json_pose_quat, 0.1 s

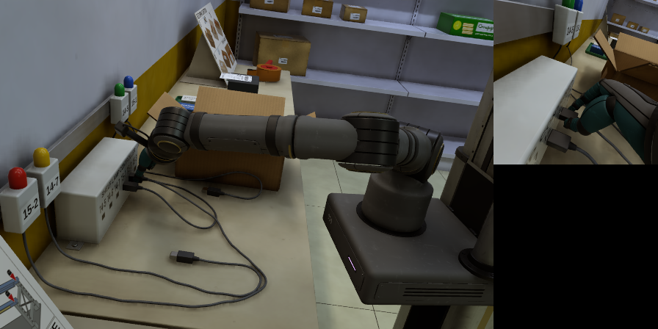R 604 -57 52, 48 -12 -87, -26 -97 -1, 6, tips 10 25 104, 14 50 107, 5 38 52. Base. Camera 517 759 492, -15 -89 -44, -99 11 12
{"arm": {"position": [0.604, -0.057, 0.052], "rotation": [0.030, 0.959, -0.125, 0.252], "gripper": 0.006, "thumb": [0.010, 0.025, 0.104], "index": [0.014, 0.050, 0.107], "middle": [0.005, 0.038, 0.052]}, "base": [0.000, 0.000, 0.000]}

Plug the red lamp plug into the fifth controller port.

{"arm": {"position": [0.605, -0.057, 0.051], "rotation": [0.030, 0.959, -0.125, 0.251], "gripper": 0.007, "thumb": [0.010, 0.024, 0.104], "index": [0.013, 0.051, 0.107]}}
